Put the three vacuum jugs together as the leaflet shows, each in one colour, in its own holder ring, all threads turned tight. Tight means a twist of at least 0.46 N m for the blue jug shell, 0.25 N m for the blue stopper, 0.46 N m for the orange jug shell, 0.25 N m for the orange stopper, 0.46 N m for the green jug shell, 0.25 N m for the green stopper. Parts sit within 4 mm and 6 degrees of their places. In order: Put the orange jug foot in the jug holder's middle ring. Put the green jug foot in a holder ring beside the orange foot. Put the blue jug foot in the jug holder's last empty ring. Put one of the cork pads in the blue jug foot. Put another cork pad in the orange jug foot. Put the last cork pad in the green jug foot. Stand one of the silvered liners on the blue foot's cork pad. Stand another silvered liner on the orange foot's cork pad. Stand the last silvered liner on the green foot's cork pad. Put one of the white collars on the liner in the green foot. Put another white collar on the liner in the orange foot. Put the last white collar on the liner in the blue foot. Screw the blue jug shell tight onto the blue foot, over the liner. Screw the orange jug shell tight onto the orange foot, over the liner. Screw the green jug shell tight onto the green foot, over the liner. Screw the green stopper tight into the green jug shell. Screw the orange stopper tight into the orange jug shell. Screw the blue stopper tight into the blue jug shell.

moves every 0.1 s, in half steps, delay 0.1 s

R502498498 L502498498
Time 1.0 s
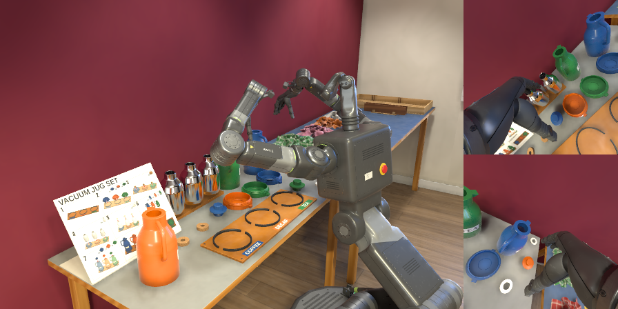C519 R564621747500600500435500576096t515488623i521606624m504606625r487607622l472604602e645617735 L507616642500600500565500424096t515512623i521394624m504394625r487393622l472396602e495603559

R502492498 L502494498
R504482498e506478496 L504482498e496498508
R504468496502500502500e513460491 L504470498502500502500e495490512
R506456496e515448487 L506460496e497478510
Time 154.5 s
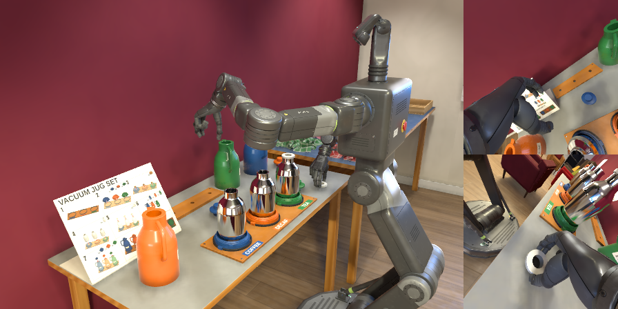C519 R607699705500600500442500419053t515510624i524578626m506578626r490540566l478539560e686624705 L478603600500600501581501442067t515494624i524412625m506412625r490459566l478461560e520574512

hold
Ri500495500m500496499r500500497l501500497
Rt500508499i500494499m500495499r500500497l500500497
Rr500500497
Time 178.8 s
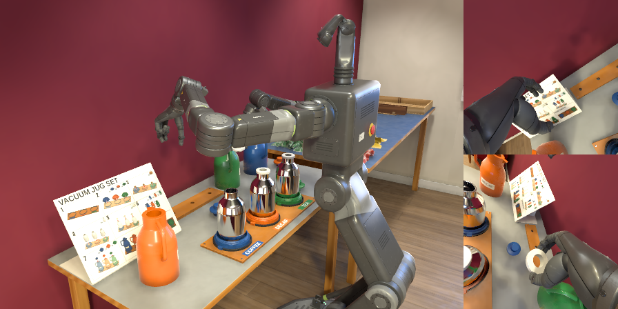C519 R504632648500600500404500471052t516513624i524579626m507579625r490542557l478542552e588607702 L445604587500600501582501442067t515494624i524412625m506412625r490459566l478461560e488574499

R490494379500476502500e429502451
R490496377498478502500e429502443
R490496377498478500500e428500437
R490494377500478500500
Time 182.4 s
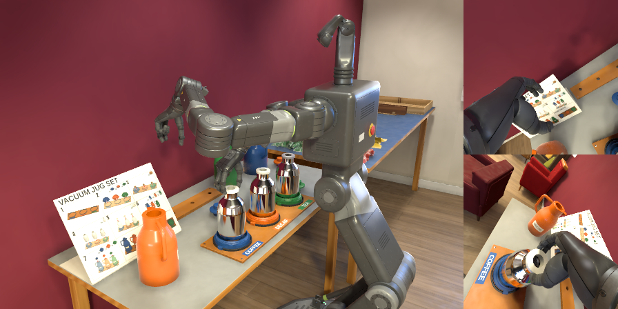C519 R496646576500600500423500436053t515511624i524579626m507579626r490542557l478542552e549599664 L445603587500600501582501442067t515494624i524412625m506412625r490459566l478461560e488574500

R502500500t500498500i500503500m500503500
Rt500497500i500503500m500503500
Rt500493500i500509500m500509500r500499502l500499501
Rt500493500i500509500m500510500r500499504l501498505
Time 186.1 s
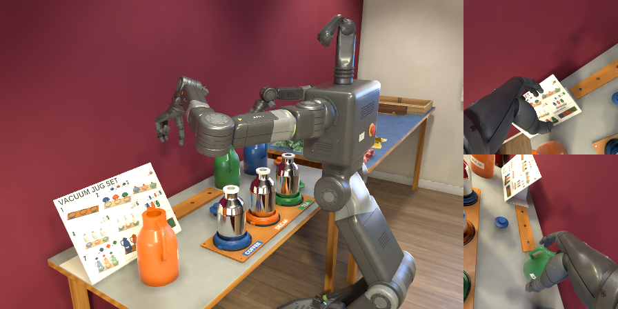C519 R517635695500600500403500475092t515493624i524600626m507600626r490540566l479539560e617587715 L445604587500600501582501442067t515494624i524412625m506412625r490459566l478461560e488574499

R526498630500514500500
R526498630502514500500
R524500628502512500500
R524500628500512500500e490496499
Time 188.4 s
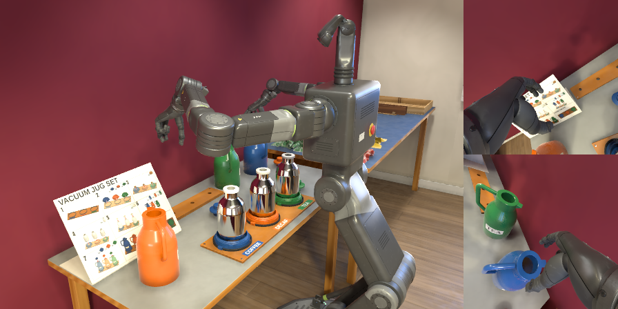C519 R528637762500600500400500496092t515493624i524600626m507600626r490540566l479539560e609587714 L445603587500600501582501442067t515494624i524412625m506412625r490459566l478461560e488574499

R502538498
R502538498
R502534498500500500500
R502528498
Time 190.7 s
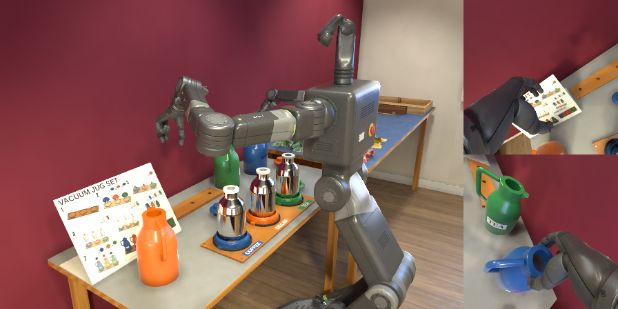C519 R528649761500600500400500496072t515501624i524588626m506590626r490540566l479539560e608594712 L445603587500600501582501442067t515494624i524412625m506412625r490459566l478461560e488574499

Rt501527499i499489500m500486498r500501498l500501498
Rt502543493i498481498m499479496r500500497l501500497
Rt503546491i498477498m499477496l501500497
Rt503546490i498476497m500476495r500500497l501500497
Rm500476495r500500497
Rl500500498
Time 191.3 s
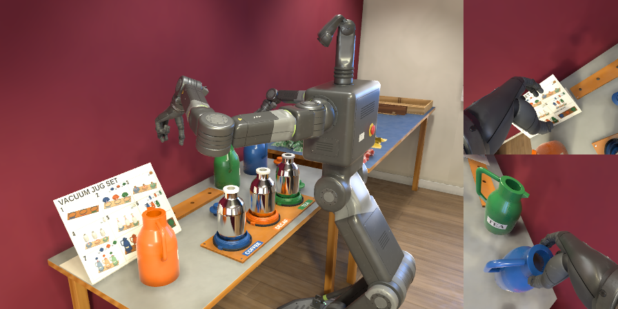C519 R528649761500600500400500496067t515505625i524587626m506588625r490540563l479539557e608594713 L445603587500600501582501442067t515494624i524412625m506412625r490459566l478461560e488574499

Rr500500497l500500498
hold
Rt502545490r500501497l500501498
R500490498
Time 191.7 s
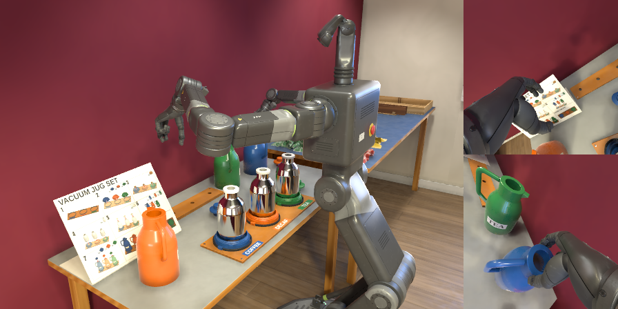C519 R528649761500600500400500496067t515506625i524587626m506588625r490540559l479539554e608594713 L445603587500600501582501442067t515494624i524412625m506412625r490459566l478461560e488574499

R500478498e502484504
R502460500r500501498l500501498
R502440500500502500500
R502420498500504500500
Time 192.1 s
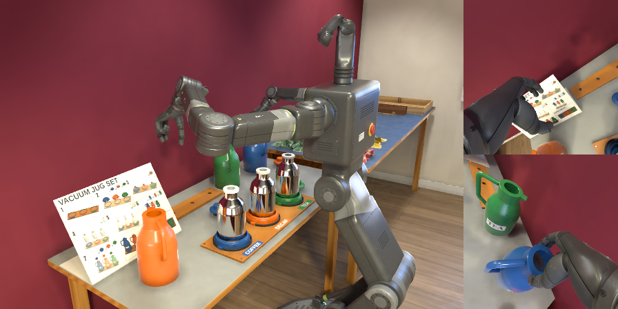C519 R528645762500600500400500496067t515506625i524587626m506588625r490541557l478541552e608591713 L445603588500600501582501442067t515494624i524412625m506412625r490459566l478461560e488574499

R502402498500508500500r500502499l500501500
R502392498500510500500
R500386498500512500500
R500386498500514500500e504448502
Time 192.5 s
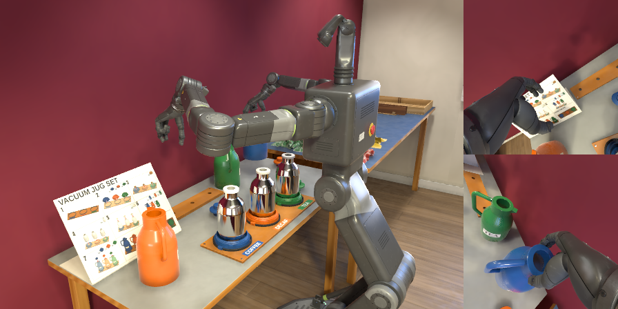C519 R528625762500600500400500502067t515506625i524587626m506588625r490543556l478542551e611584715 L445603587500600501582501442067t515494624i524412625m506412625r490459566l478461560e488574499

R500384498500514500500e498448500
R500388498500514500500e492450500
R500390498500512500500e484450495
R500398498500510500500e482448493
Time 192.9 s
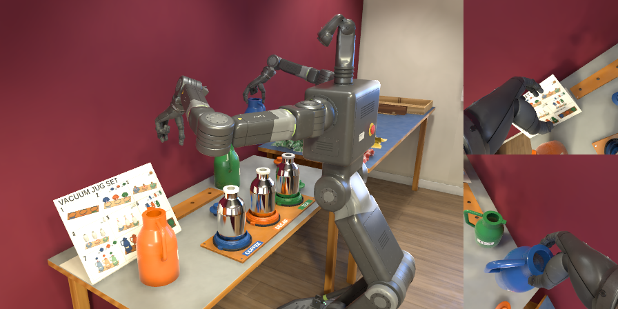C519 R528603762500600500401500512067t515506625i524587626m506588625r490543556l478542551e611574715 L445603587500600501582501442067t515494624i524412625m506412625r490459566l478461560e488573499

R502412498500508500500
R502432496500506500500
R502450496
R502470498
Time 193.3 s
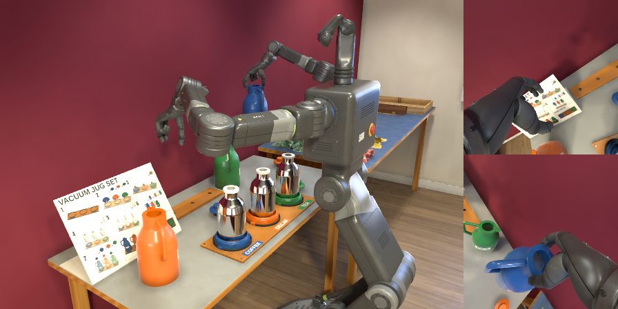C519 R528586762500600500401500517067t515506625i524587626m506588625r490543556l478542551e608565714 L445603587500600501582501442067t515494624i524412625m506412625r490459566l478461560e488574499

R502484498
hold
hold
hold
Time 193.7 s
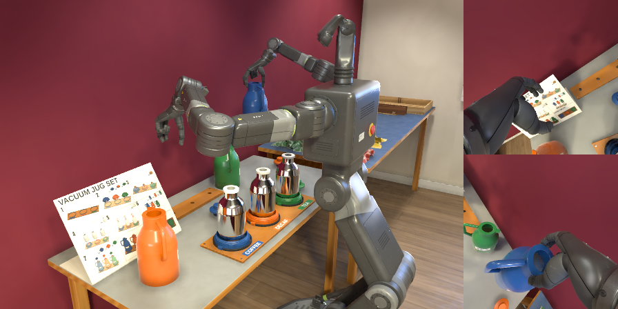C519 R528584762500600500401500517067t515506625i524587626m506588625r490543556l478542551e607563713 L445603587500600501582501442067t515494624i524412625m506412625r490459566l478461560e488574499

B500503500
B499511500
B497521500
B495532499
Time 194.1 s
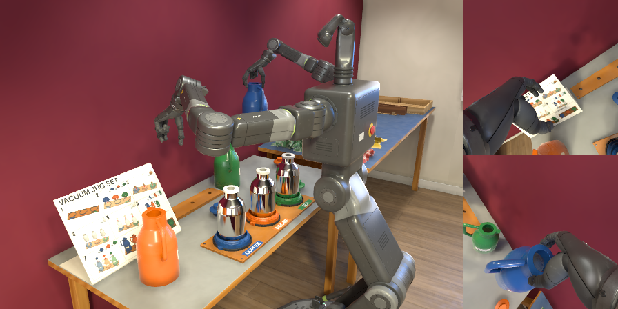C519 R527585760500600499401500517067t514506625i524587626m506588625r490543556l478542551e606563711 L444603586499600500581501442067t515494624i524412625m506412625r490459566l478461560e487574498

B494542499
B494550499
B493555499
B492557499
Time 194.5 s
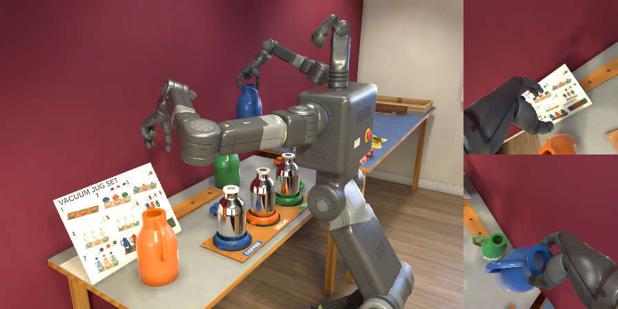C519 R518584741500600500402500517067t514506625i524587626m506588625r490543556l478542551e598563696 L434603567500600501581501442067t515494624i524412625m506412625r490459566l478461560e479574482

B492557499
B493556499
B494552499
B494545499
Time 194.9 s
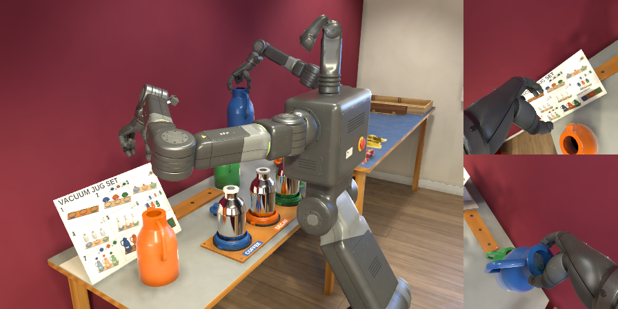C519 R507584720500600500402500518067t514506625i524587626m506588625r490543556l478542551e587563673 L422603546500600501581501442067t515494624i524412625m506412625r490459566l478461560e467574460

B495537499
B496528499
B498516500
hold
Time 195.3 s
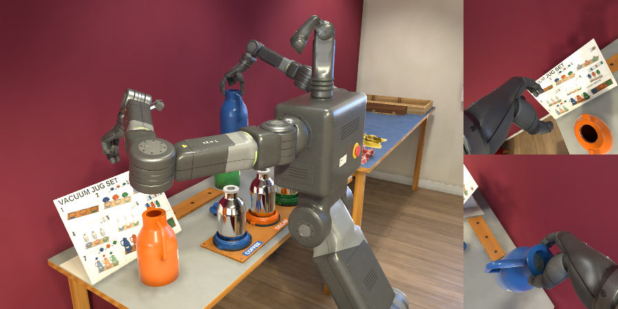C519 R499584706501600500402500518067t514506625i524587626m506588625r490543556l478542551e579563658 L415604532500600501581501441067t515494624i524412625m506412625r490459566l478461560e458574446

hold
hold
hold
hold
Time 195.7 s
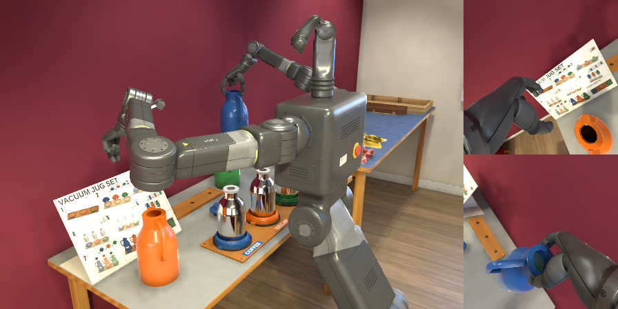C519 R500585707500600500402500518067t514506625i524587626m506588625r490543556l478542551e578563657 L415603534500600501581501441067t515494624i524412625m506412625r490459566l478461560e457574445

Rt504545490
hold
hold
hold
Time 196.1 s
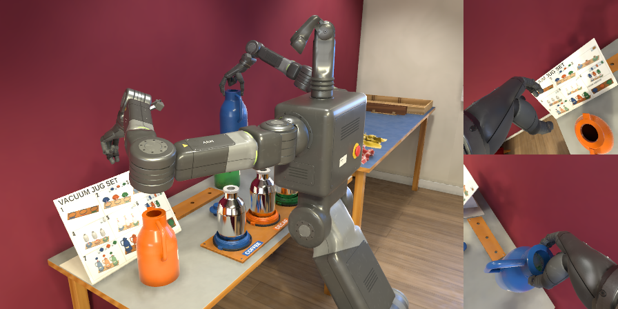C519 R499584706500600500402500518067t515506625i524587626m506588625r490543556l478542551e578563657 L415603533500600501581501441067t515494624i524412625m506412625r490459566l478461560e458574444

hold
R503496484500498500500
R500494466500494500500
R500494444500490500500
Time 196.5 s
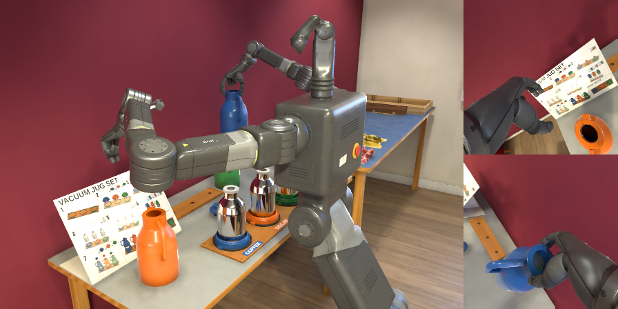C519 R500584705500600500401500517067t515506625i524587626m506588625r490543556l478542551e579563657 L415603533500600501581501441067t515494624i524412625m506412625r490459566l478461560e458574444

R501496426500486500500
R500496408500480500500
R499494392498474500500
R499494386498470500500e528506502
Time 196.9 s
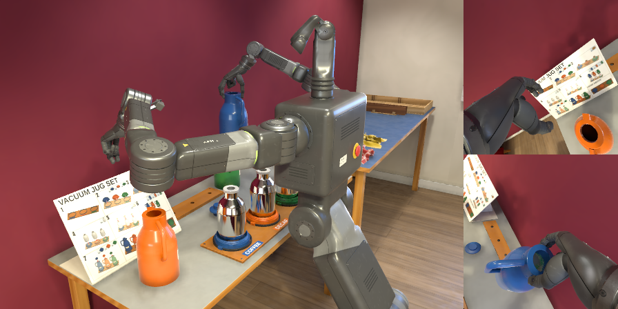C519 R499584689500600501400500505067t515506625i524587626m506588625r490543556l478542551e586566659 L415603533500600501581501441067t515494624i524412625m506412625r490459566l478461560e458574444

R499496382498466500500e520502501
R497496382500462500500
R497496382498460500500
R497496382498458500500
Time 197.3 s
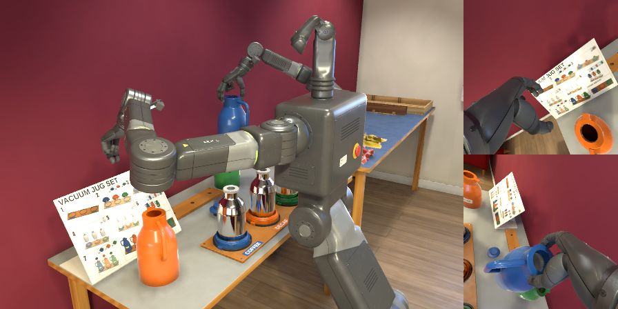C519 R499584665500600501402500481067t515506625i524587626m506588625r490543556l478542551e591567659 L415603533500600501581501441067t515494624i524412625m506412625r490459566l478461560e458574444

R499494382498458500500
R500494380498456500500
R499496384498458500500e472498498
R497496382500456500500e464492496
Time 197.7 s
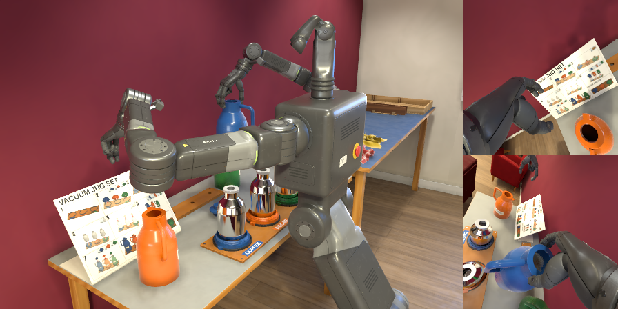C519 R498583640500600500412500452067t515506625i524587626m506588625r490543556l478542551e588569659 L415603533500600501581501441067t515494624i524412625m506412625r490459566l478461560e458574445

R497494384500458500500e458496495
R497496382498458500500e450494493
R497492382498460500500e444494491
R499498384498462500500e443498488
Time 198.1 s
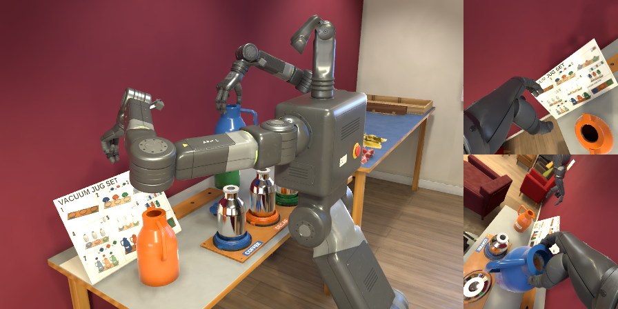C519 R497583616500600501431500428067t515506625i524587626m506588625r490543556l478542551e580567658 L415603533500600501581501441067t515494624i524412625m506412625r490459566l478461560e458574445

R501498384498464500500e437496484
R501500386500468500500e435492480
R501504388500470500500e431494476
R500508404498476500500e441494476
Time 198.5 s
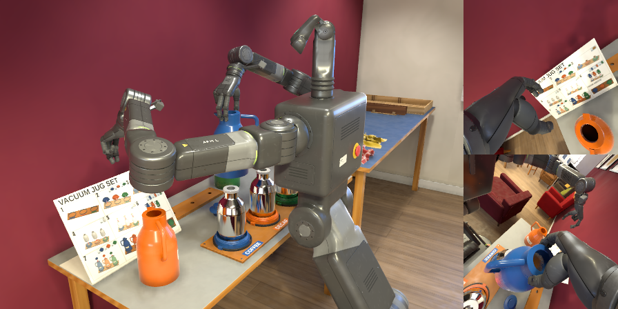C519 R497584592500600501451501413067t515506625i524587626m506588625r490543556l478542551e567566655 L415604533500600501581501441067t515494624i524412625m506412625r490459566l478461560e458574445

R501512420498482502500e451502479
R501516446500490502500e467508486
R502518470500494500500e479508491
R503510488e490502495
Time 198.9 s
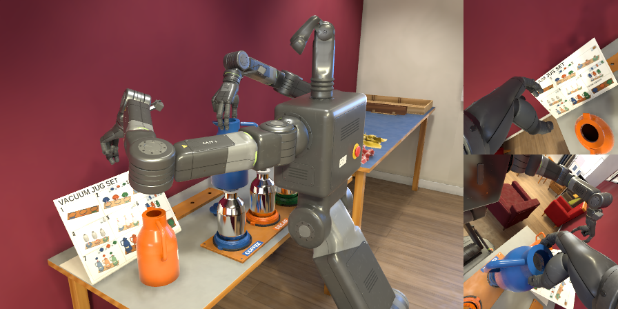C519 R497587577500600501461500408067t515506625i524587626m506588625r490543556l478542551e556566651 L415604532500600501581501441067t515494624i524412625m506412625r490459566l478461560e458574445

R504502496
hold
hold
hold
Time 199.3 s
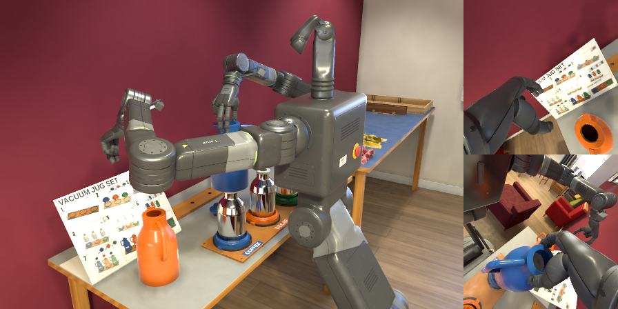C519 R497588576500600500462500408067t515506625i524587626m506588625r490543556l478542551e555567650 L415603533500600501581501441067t515494624i524412625m506412625r490459566l478461560e457574445

hold
hold
hold
hold
hold
